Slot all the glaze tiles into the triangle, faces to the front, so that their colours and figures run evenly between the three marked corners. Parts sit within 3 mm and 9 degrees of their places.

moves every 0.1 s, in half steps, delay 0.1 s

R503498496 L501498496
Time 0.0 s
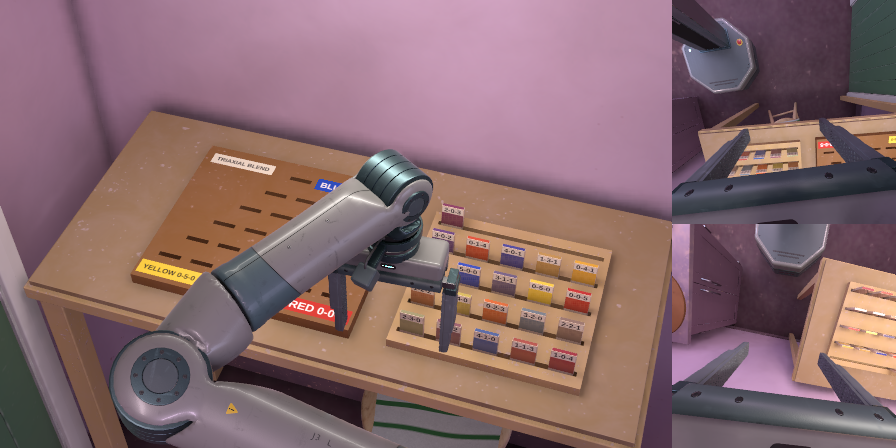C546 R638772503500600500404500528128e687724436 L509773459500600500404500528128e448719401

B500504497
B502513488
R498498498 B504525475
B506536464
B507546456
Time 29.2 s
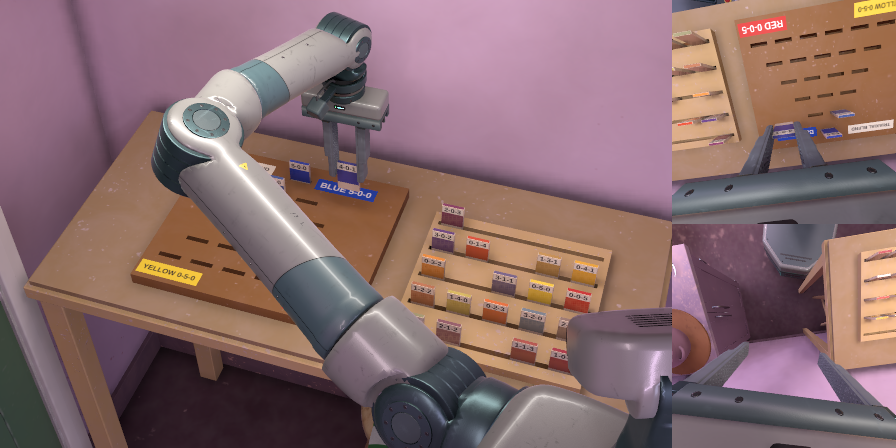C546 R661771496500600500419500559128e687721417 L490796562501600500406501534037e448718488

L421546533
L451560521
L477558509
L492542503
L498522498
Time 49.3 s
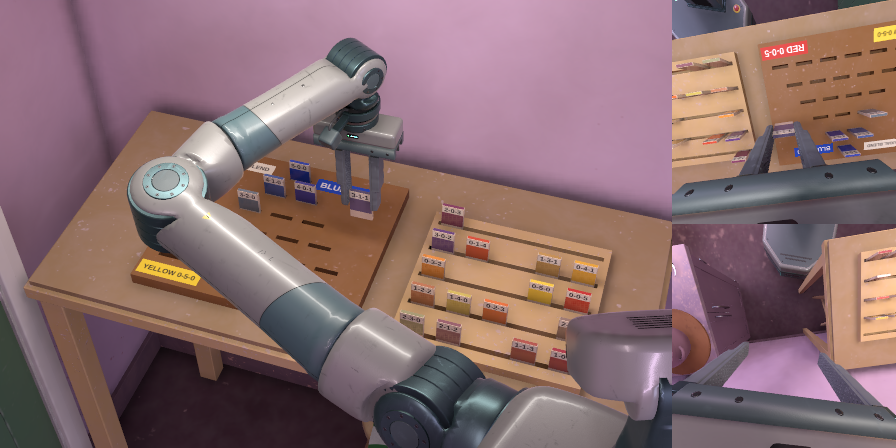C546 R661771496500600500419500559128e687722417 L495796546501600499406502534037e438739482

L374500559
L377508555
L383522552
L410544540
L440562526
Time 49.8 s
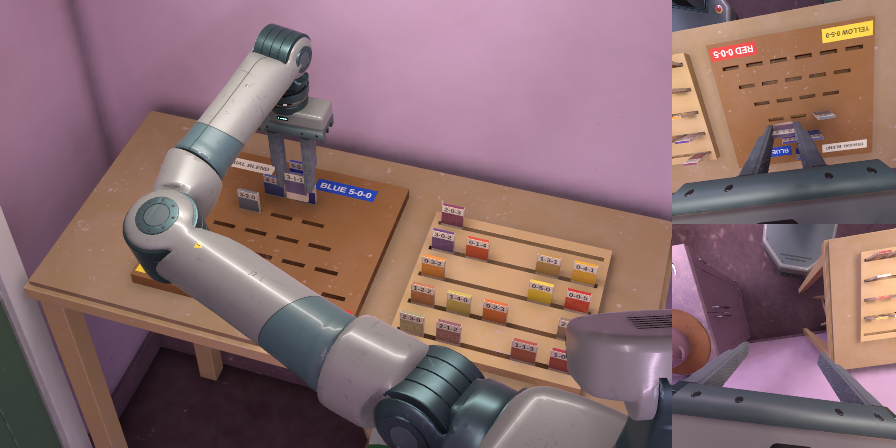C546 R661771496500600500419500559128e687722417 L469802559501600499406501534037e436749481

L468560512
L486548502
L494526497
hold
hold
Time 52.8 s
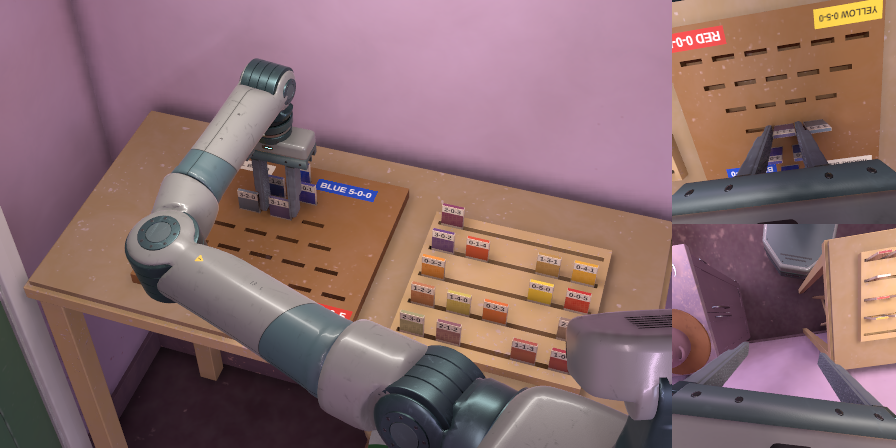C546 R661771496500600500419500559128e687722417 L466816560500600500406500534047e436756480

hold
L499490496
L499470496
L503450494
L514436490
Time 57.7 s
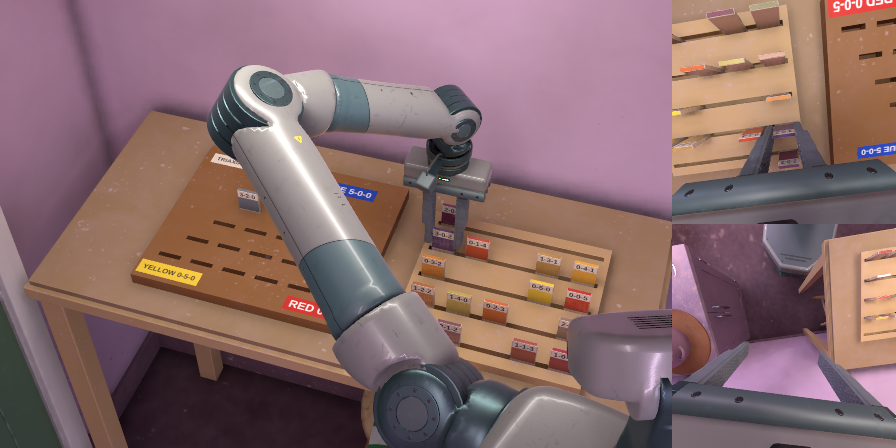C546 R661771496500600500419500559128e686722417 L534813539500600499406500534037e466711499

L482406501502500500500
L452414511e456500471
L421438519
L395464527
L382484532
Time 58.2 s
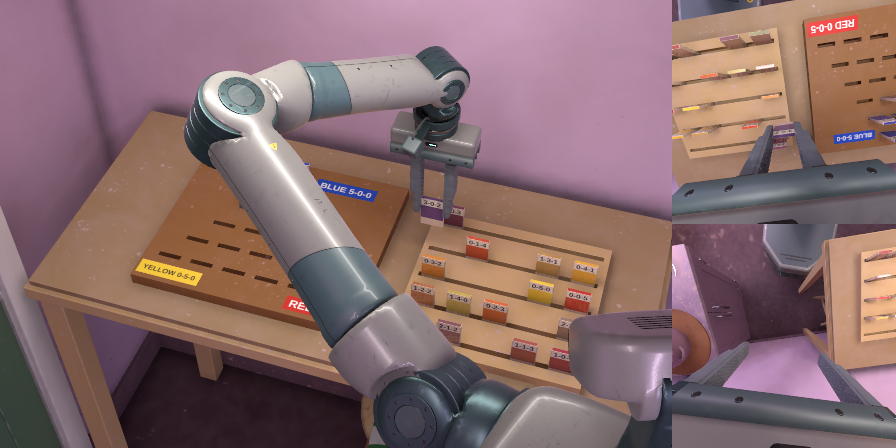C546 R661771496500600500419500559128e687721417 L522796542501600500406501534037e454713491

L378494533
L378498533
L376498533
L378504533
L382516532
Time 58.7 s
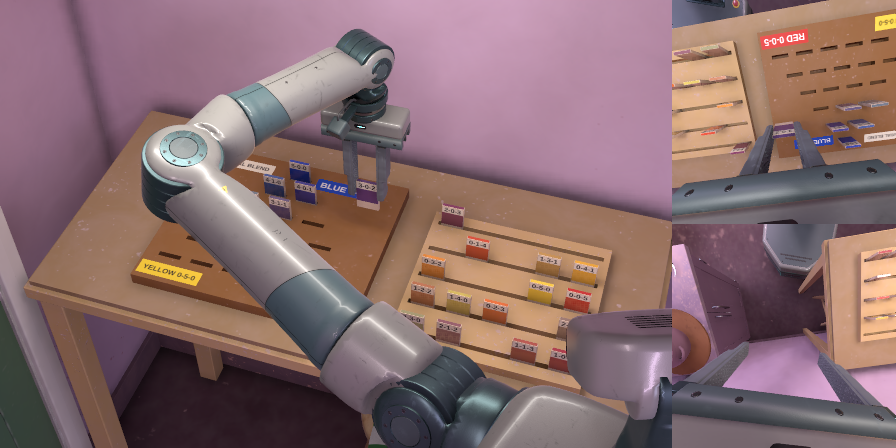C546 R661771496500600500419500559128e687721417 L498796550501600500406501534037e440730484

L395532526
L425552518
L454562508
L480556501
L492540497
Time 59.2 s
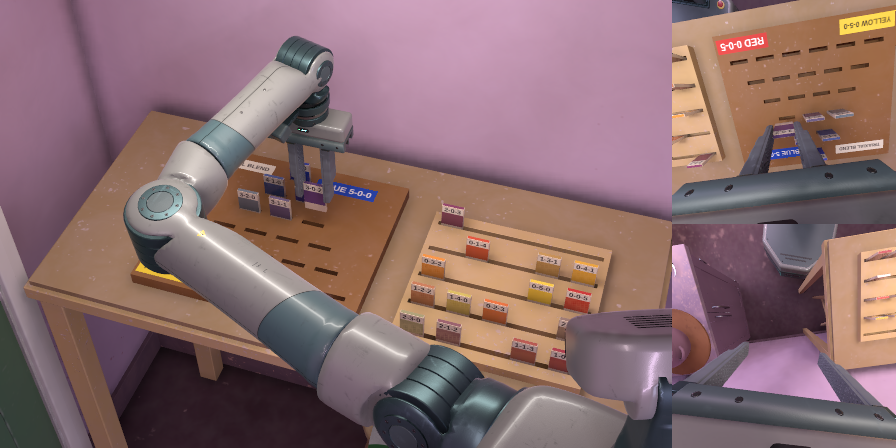C546 R661771496500600500419500559128e687721417 L480805555500600500406500534037e437746482

L497520495
hold
hold
hold
hold
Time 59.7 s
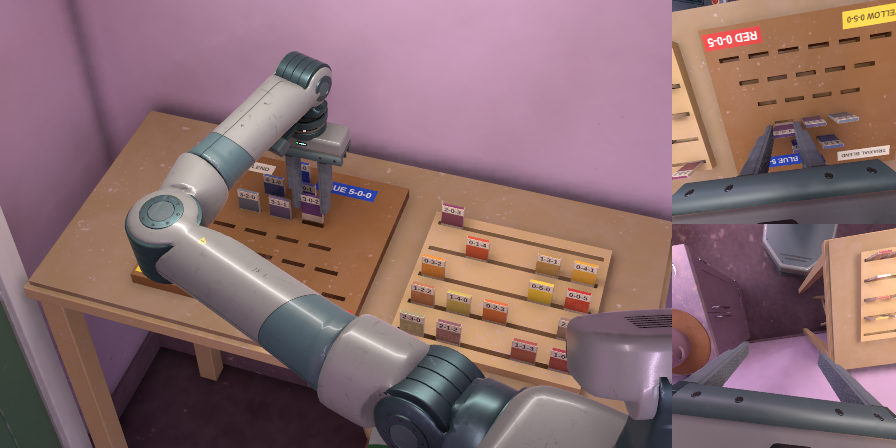C546 R661771496500600500419500559128e687721417 L480810555500600500406500534037e437748481

hold
L499496492
hold
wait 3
L499500494
L499504492501500504500
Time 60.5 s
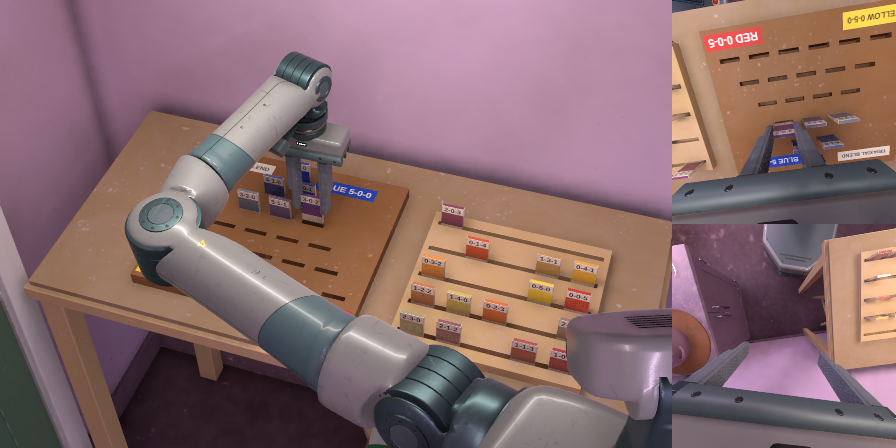C546 R661771496500600500419500559128e687721417 L480810555500600500406500534037e436749481

L499508492503500505500
L499510494503500505500
L499512494
L499510494
L499510494
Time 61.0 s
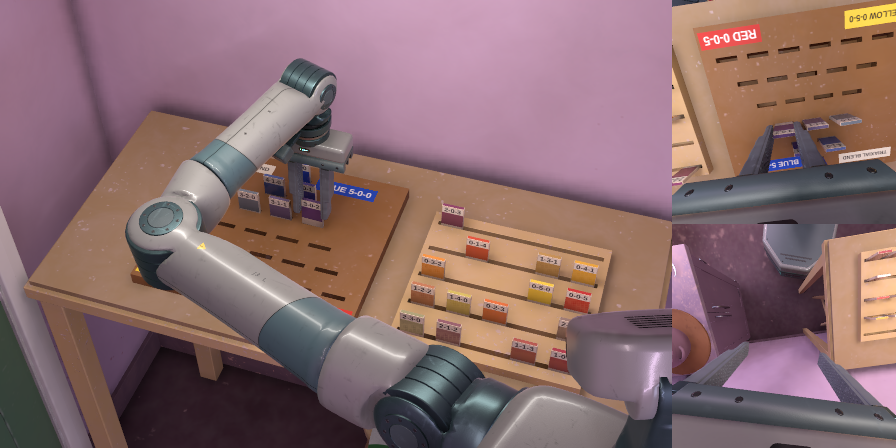C546 R661771496500600500419500559128e687721417 L480812555497600502406497533037e436751481

L499512494
L499512494
L497510493
L499506494
hold
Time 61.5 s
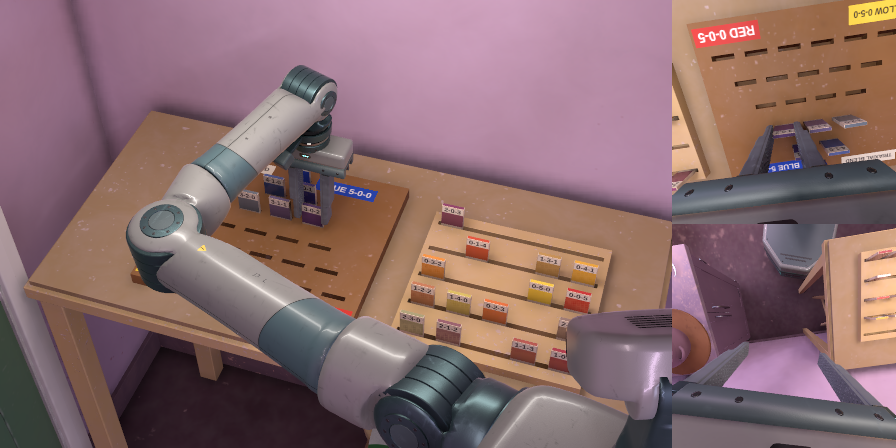C546 R661771496500600500419500559128e687721417 L480815555497600502406497534037e436752481

hold
hold
L499498496
hold
hold
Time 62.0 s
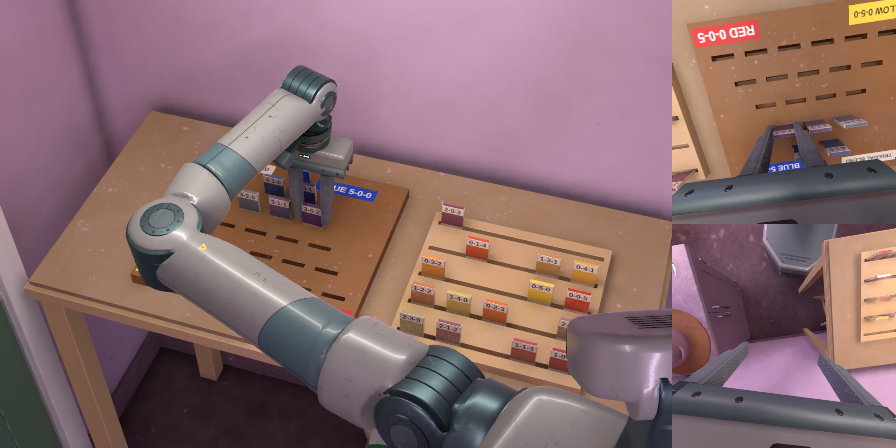C546 R661771496500600500419500559128e687721417 L480815555498600501406497534037e436751481

hold
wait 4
L499498494500500500510
L499498494500500500509
hold
L499496496
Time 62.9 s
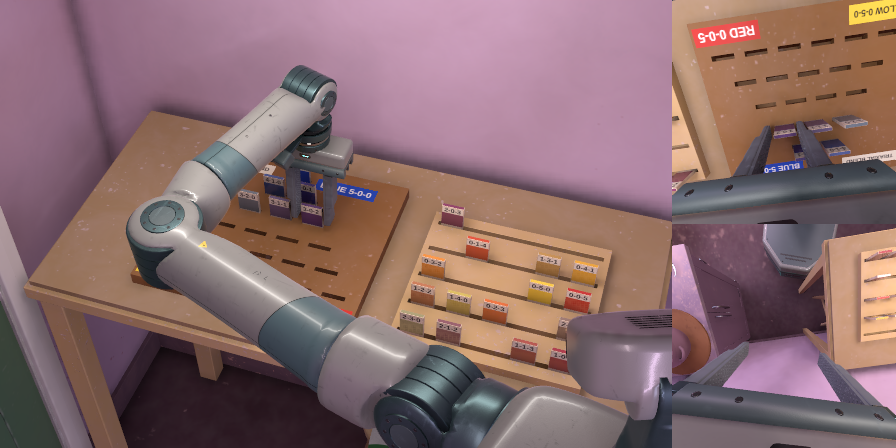C546 R661771496500600500419500559128e687721417 L480815555497600501406497534046e436750481

L499492496
L499476494
L499458490
L505442482
L514436472
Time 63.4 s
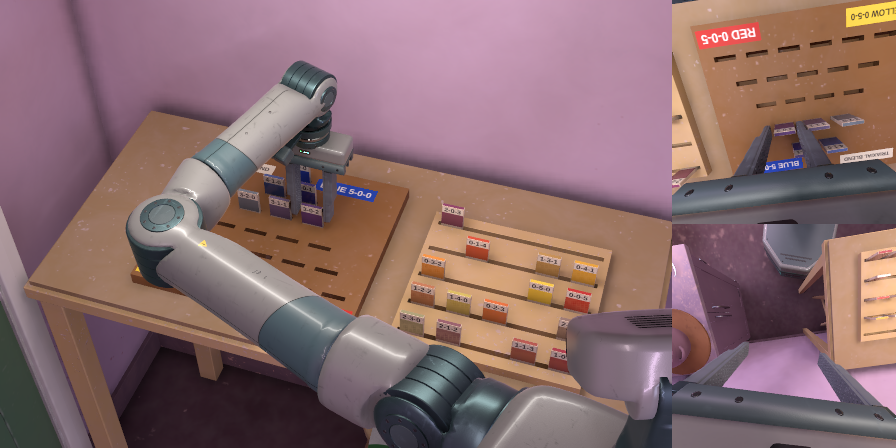C546 R661771496500600500419500559128e687721417 L480811554498600501406497534046e436751481

L532446444
L550462418e495546489
L563480398498500498500e490542482
L568490391e490518484
L570496389e493510489
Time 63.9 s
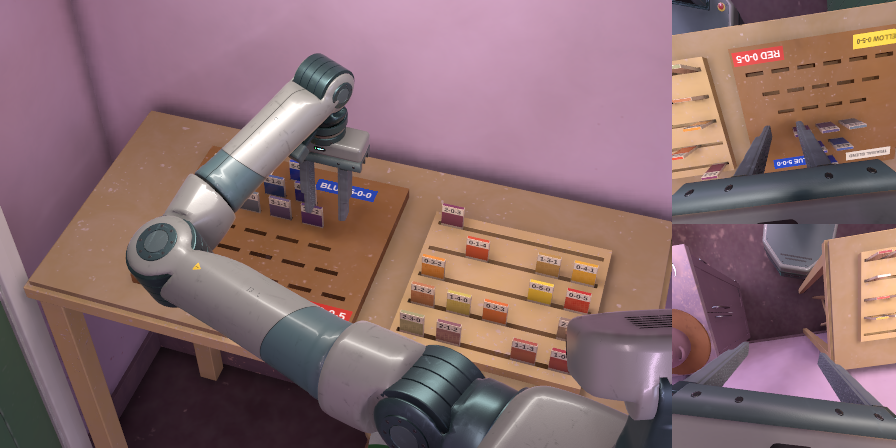C546 R661771496500600500419500559128e687721417 L491802538498600502406498533046e435760478

L570500389e495498493
L570500389e496486497
L573500387496500497500e494478499
L573498387
L572500389497500495500
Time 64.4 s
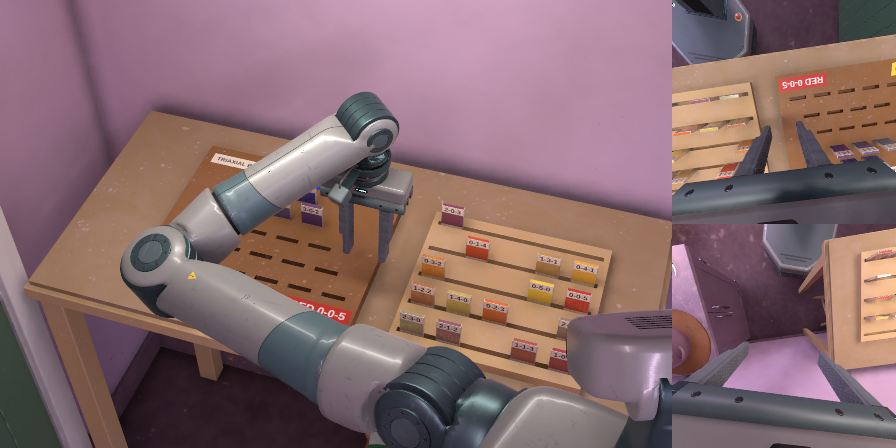C546 R661771496500600500419500559128e686722417 L505802517498600502406498533046e434759477

L567504396
L562508408
L544514430
L529518454
L514516476
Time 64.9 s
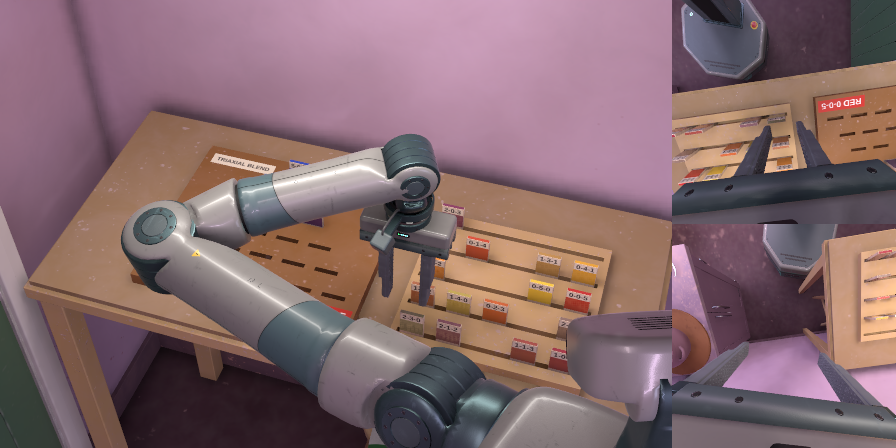C546 R661771496500600500419500559128e686722417 L518804497499600501406499533046e436749481

L506508489
hold
hold
hold
hold
hold
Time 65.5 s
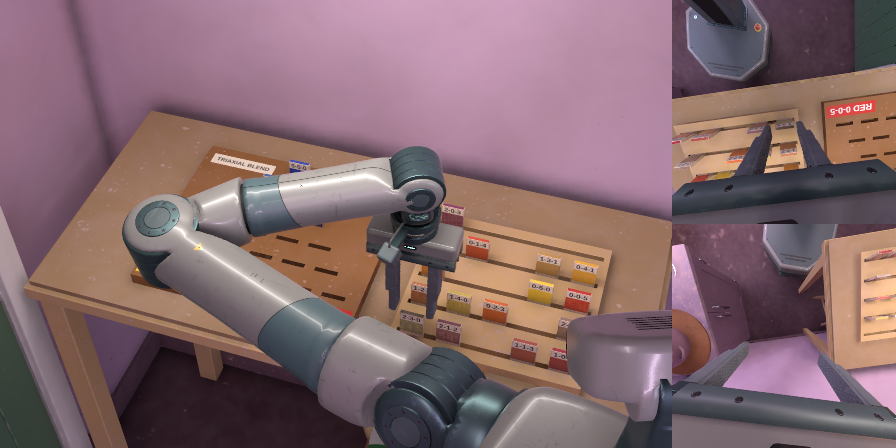C546 R661771496500600500419500559128e686722417 L519806496500600500406500533046e436749481

L500498500
L502498502
hold
L500498498
hold
hold
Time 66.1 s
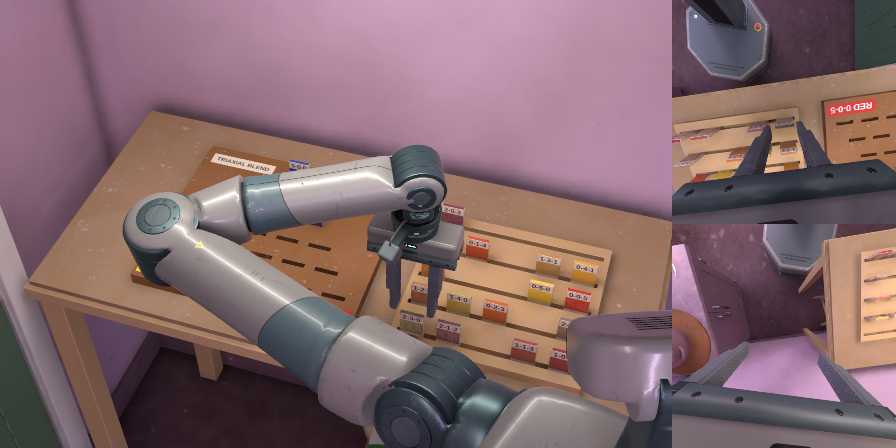C546 R661771496500600500419500559128e686722417 L519806496500600500406500533046e436749481

L500518498
L500540498
L498554498
L499550496
L499532496
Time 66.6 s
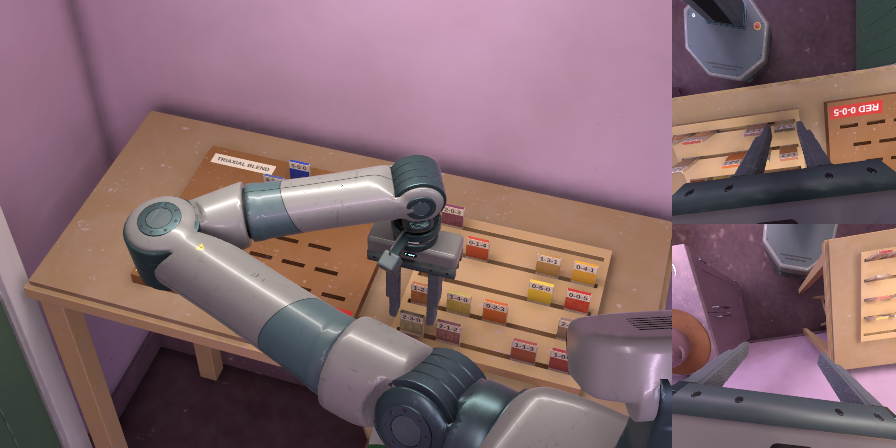C546 R661771496500600500419500559128e686722417 L519813496500600500406500533046e436751480

L501514496
hold
L500498498500502500483
hold
hold
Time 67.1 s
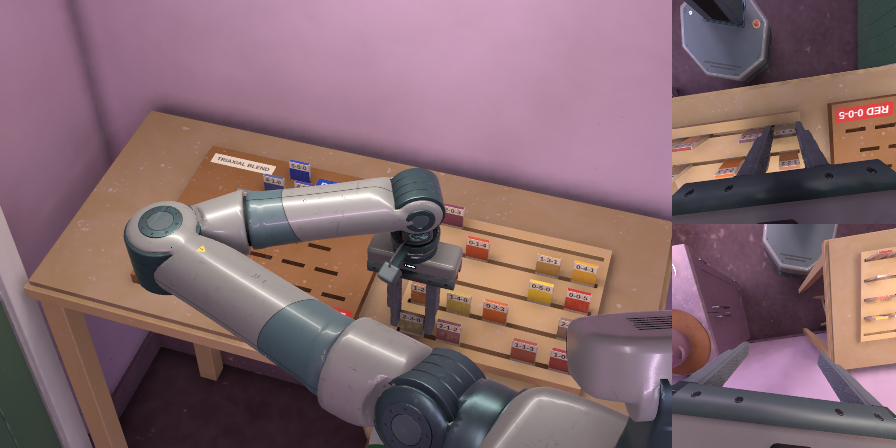C546 R661771496500600500419500559128e686722417 L519816496500600500406500534037e435752480

hold
L500494498500500500491
L500474498
L498450498
L494420501
L484404510
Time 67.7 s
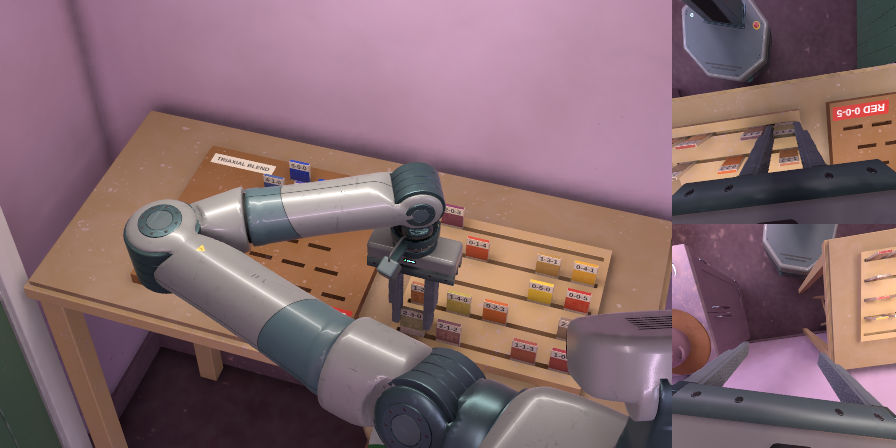C546 R661771496500600500419500559128e686722417 L518809497500600500406500534037e436751480

L459412531
L430436549e487558478
L408464566e482570467
L397484574e477552460
L392496578e479528463
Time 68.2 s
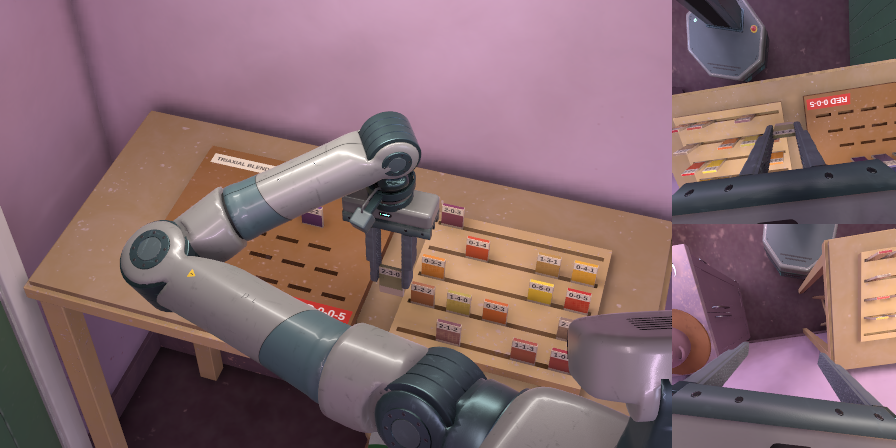C546 R661771496500600500419500559128e686721417 L504796508502600499406502534037e433763475

L390500577e477504464
L390500579e475490466
L389498581e478478473
L391498582e486480484
L391498582e495484495
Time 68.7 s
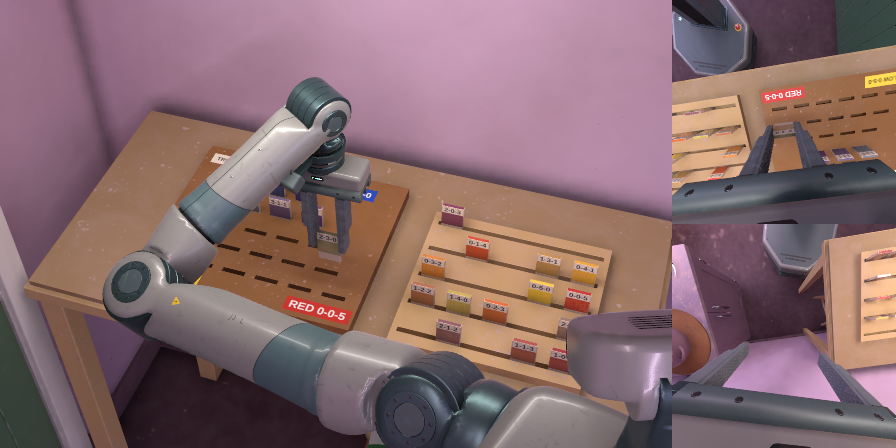C546 R661771496500600500419500559128e687721417 L483796524502600499406502534037e428762468

L391500582e499484504
L391500582
L391500582
L391500582
L394510578
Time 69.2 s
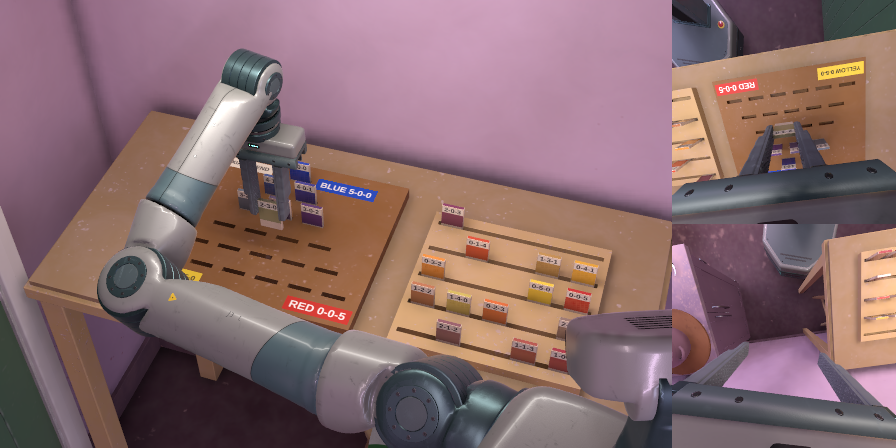C546 R661771496500600500419500559128e687722417 L457796544502600499406502534037e429759470

L401524573
L423546556
L449562535
L473560516
L489548505
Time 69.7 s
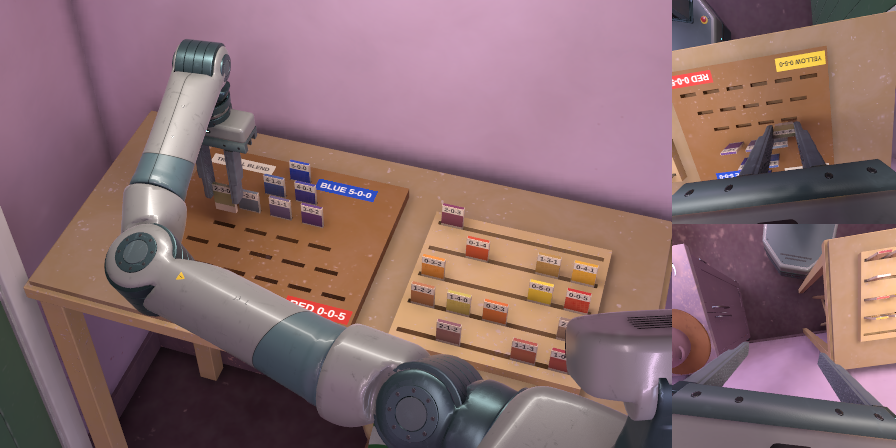C546 R661771496500600500419500559128e687722417 L442805556501600499406501534037e431756473

L496526499
hold
L501500496
hold
hold
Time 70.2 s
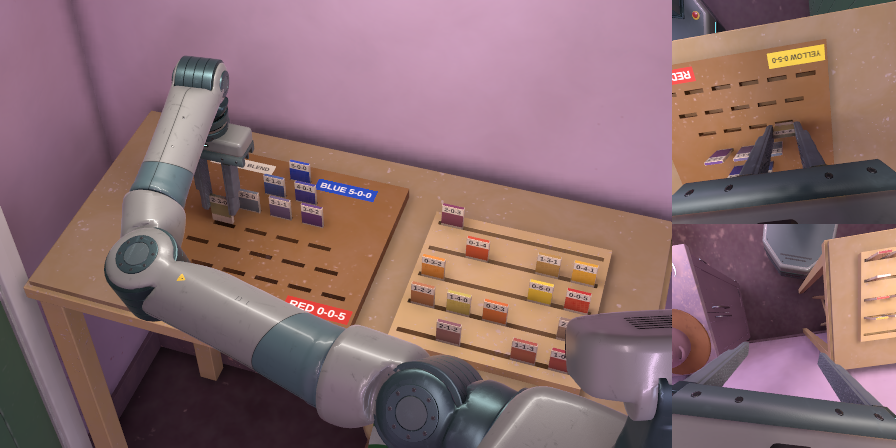C546 R661771496500600500419500559128e687722417 L441810556500600500406500534037e430757473

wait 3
L501496496
hold
hold
L501498496502498502500
L501502496503498505500
L501506496503498505500
L501510496
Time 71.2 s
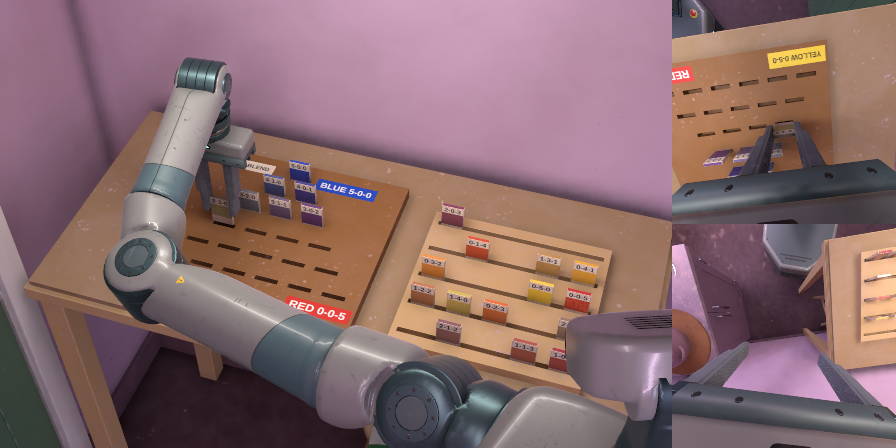C546 R661771496500600500419500559128e687722417 L442811556498600501406498533037e430758472

L501510496
L501512496
L501512496
L499512496
L499510496
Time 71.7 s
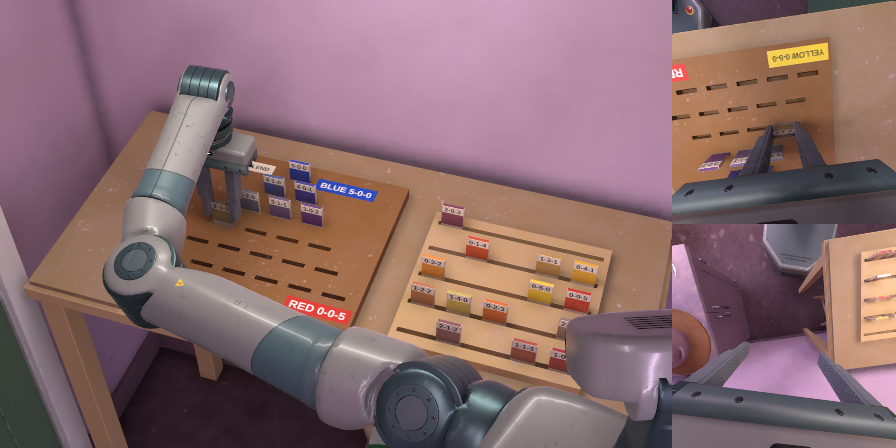C546 R661771496500600500419500559128e687722417 L442814556498600502406497533037e429759471

L499508496
L501504496
hold
L501498496
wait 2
L501498496500500502510
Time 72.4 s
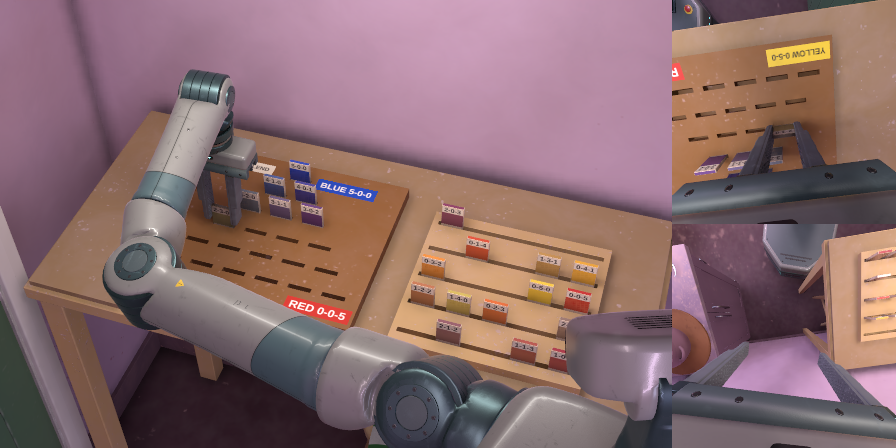C546 R661771496500600500419500559128e687722417 L442815556498600502406497533037e429759471

L501498496500500502509
hold
hold
L500490498
L500468498
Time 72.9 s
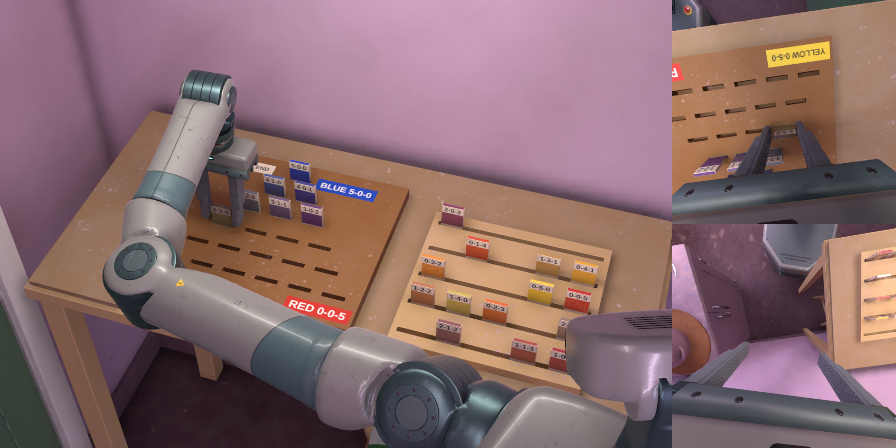C546 R661771496500600500419500559128e687722417 L441815556497600501406497533046e429759471

L505446495
L520432489
L542434478
L576452462500500498500
L602472448e497498495
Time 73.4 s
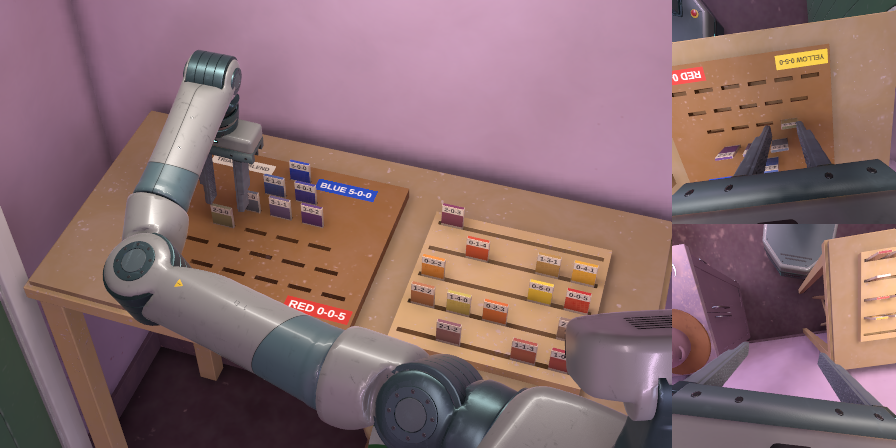C546 R661771496500600500419500559128e687722417 L448804553497600502406497533046e430758472

L618486440498500498500e498498498
L622494437
L624498437
L626498437
L626498437
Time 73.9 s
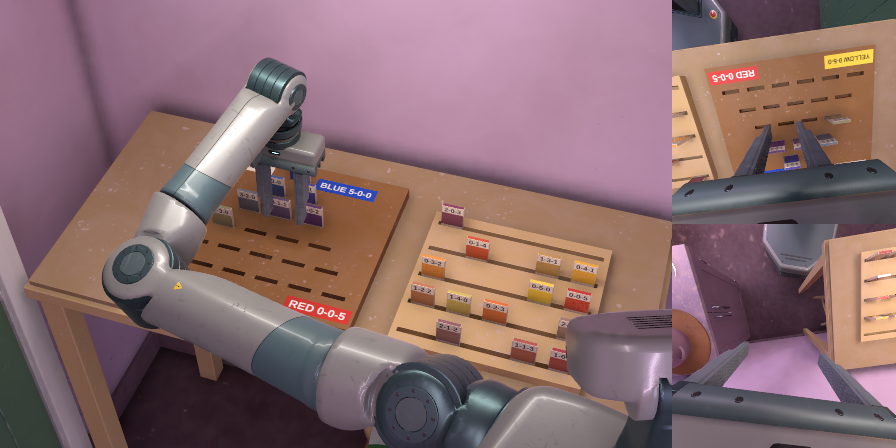C546 R661771496500600500419500559128e687722417 L474802540497600502406497533046e430758472

L626498437
L626498437
L626498437
L626500437499500496500
L626500437
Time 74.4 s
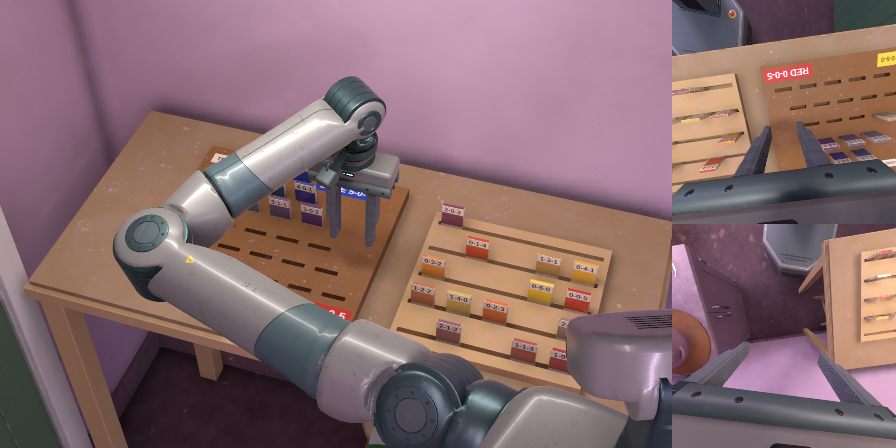C546 R661771496500600500419500559128e687721417 L505802526497600502406497533046e434749479

L626500435
L626498435e564418562
L626498437497500495500e574420563
L628500437e589422567
L628500437e602422567
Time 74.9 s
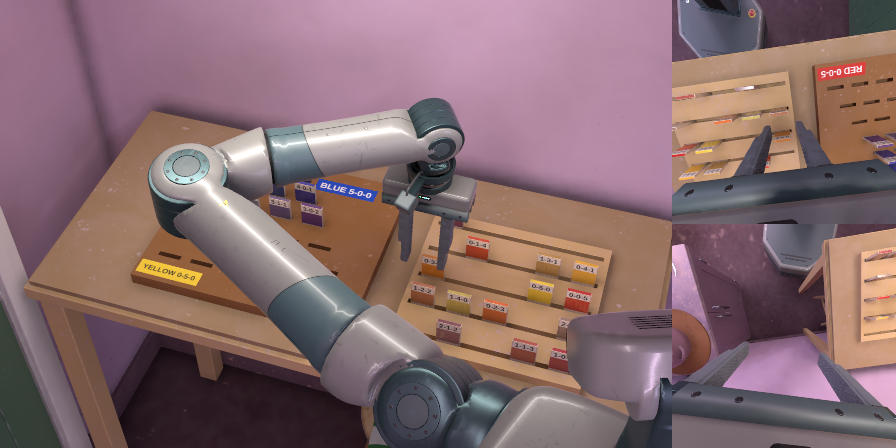C546 R661771496500600500419500559128e686721417 L532802513498600501406498533046e448731492

L628498435e614408563
L628498435e627404557
L628498437e636412552
L626498437e648412541
L626500439e651418532
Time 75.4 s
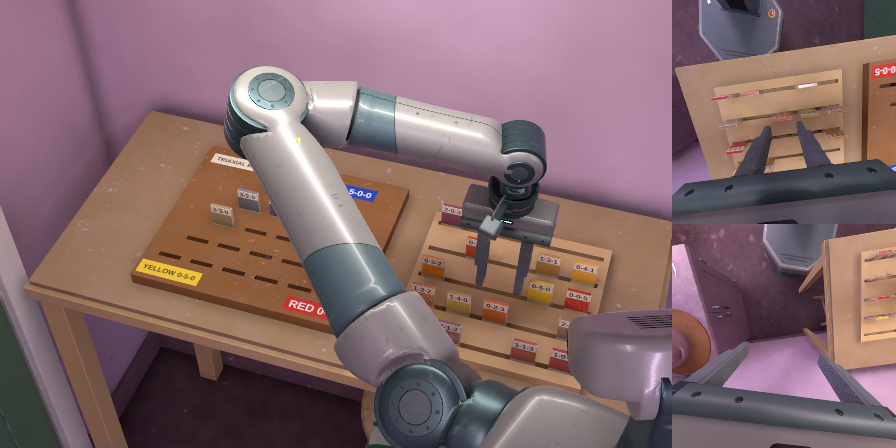C546 R661771496500600500419500559128e687721417 L557802501499600501406498533046e477711504

L620504440
L606510448
L576516460
L546520476
L522514487
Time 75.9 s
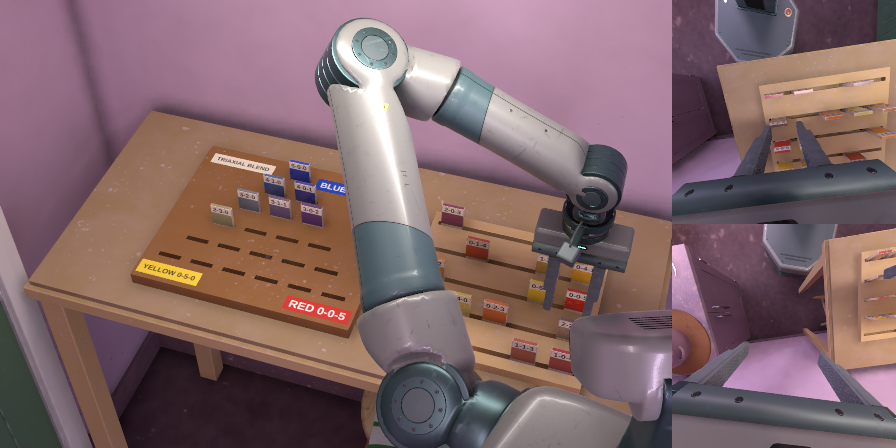C546 R661771496500600500419500559128e686721417 L577805491499600500406498533046e503701508

hold
hold
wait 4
L500500498
hold
hold
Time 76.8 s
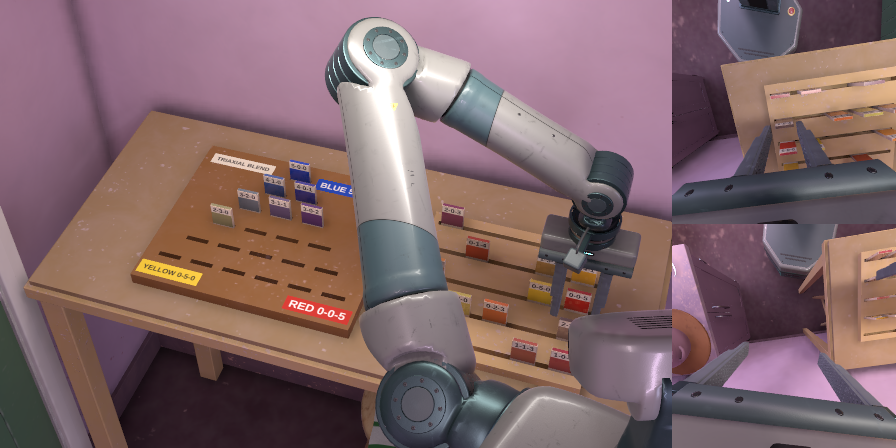C546 R661771496500600500419500559128e686721417 L578806491500600500406500533046e504701508

L500498498
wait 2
L500520498
L500540498500502498500e510530516
L498554498
L498550498
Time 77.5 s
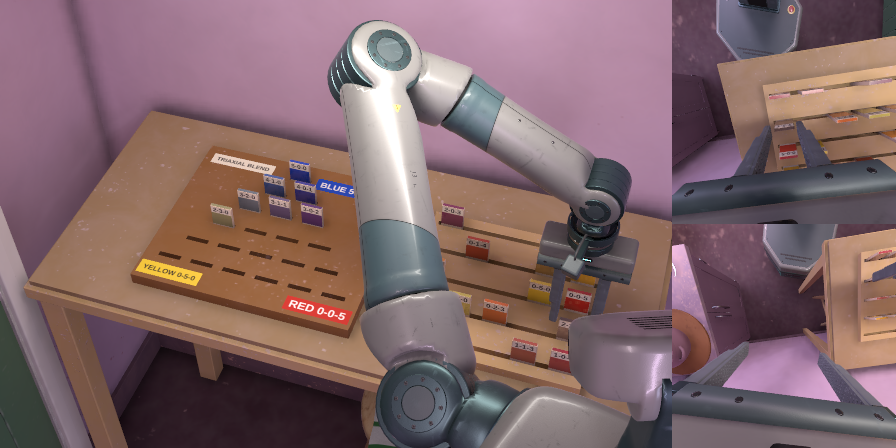C546 R661771496500600500419500559128e686721417 L578813491500600500406500534046e505705510

L499532496500500500500
L501514496
hold
L500498498500500500483
hold
hold
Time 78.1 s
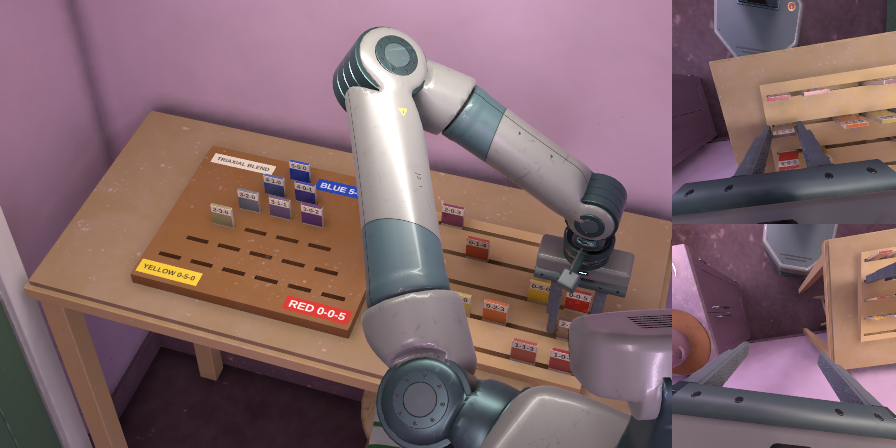C546 R661771496500600500419500559128e686721417 L578816491500600500406500534046e506707511

hold
hold
hold
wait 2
L501494496500500500491
L501474496
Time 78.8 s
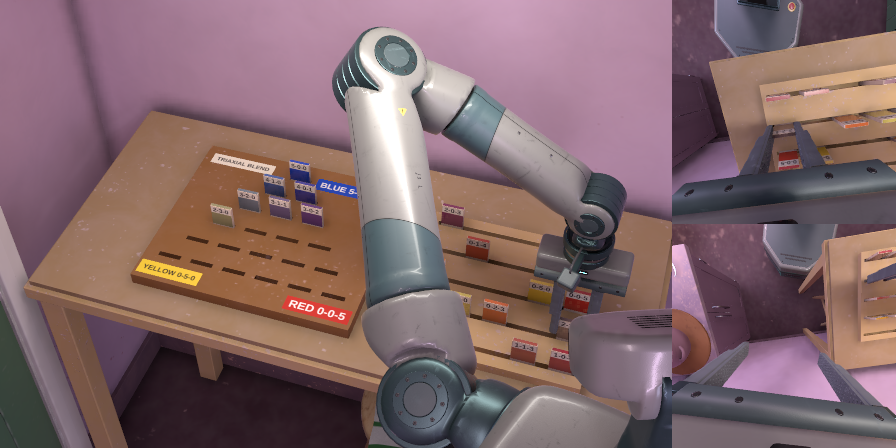C546 R661771496500600500419500559128e686721417 L578816491500600500406500534037e506707511

L500448498
L494418501e468466481
L481402507e449466477
L449414521e417482474
L418438537e389506474
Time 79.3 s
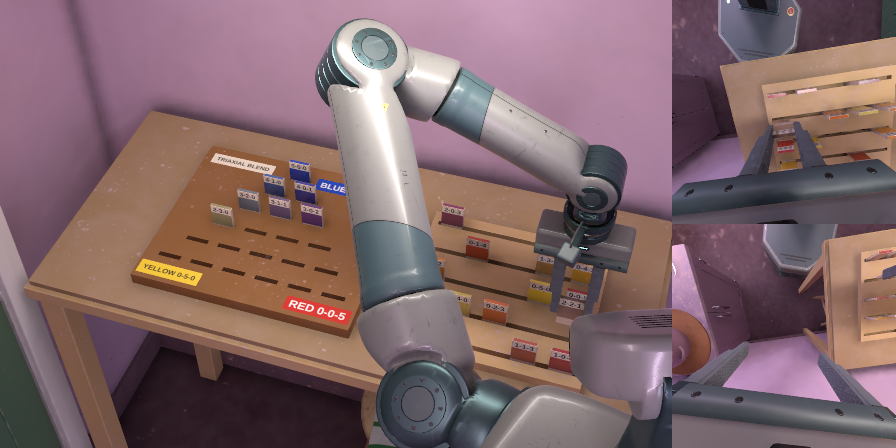C546 R661771496500600500419500559128e686721417 L575800493501600500406501534037e496701507

L392466549e371530471
L381484556e367548469
L377496557e370564465
L377498557e376570460
L377500557e383582457
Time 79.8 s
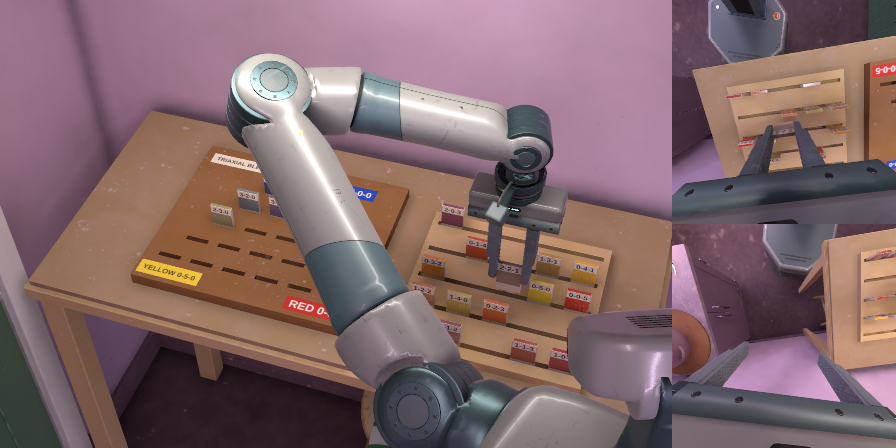C546 R661771496500600500419500559128e686721417 L547796507501600499406502534037e465712499

L377500557
L377500557
L376500559
L376498559
L374500559
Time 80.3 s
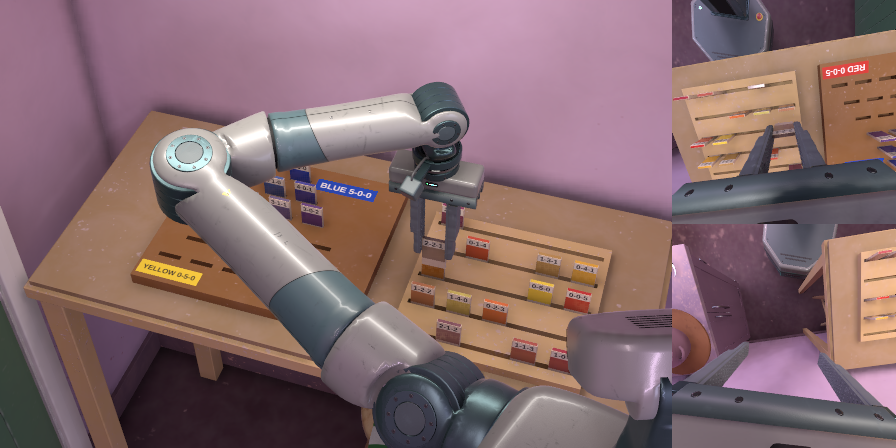C546 R661771496500600500419500559128e687721417 L522796519502600499406502534037e443733487

L374498559
L375498557
L375498557
L374498559e482558473
L374498559e485544476
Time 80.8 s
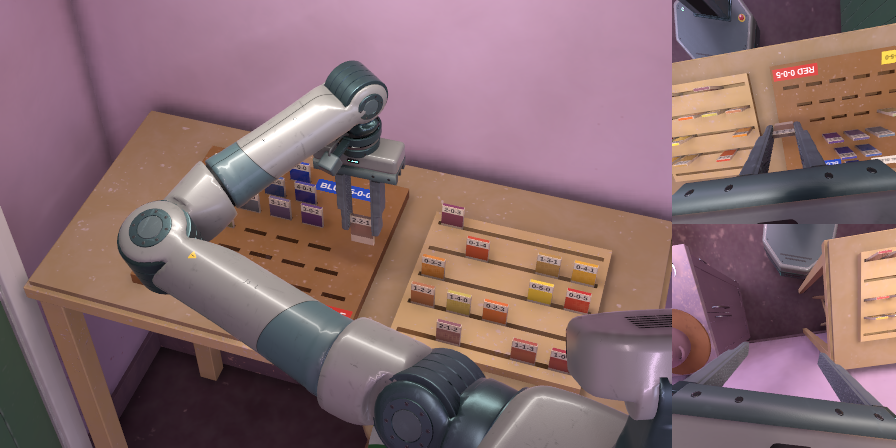C546 R661771496500600500419500559128e687721417 L495796532502600499406502534037e434754478

L374498559e489532480
L374498559e492518487
L374498559
L377506557
L385520554
